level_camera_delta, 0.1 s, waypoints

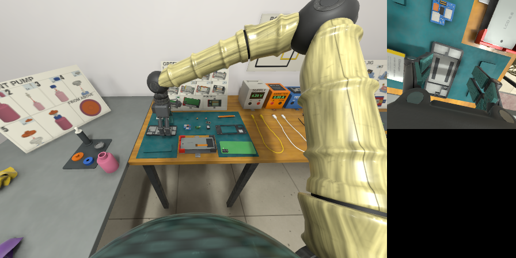R -136 444 492, 1 100 -1, -1 -1 -100, 87. Head -3 43. Camera 1319, 0 68 73, 100 0 0

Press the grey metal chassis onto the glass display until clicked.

R473500515499497500500 E501500
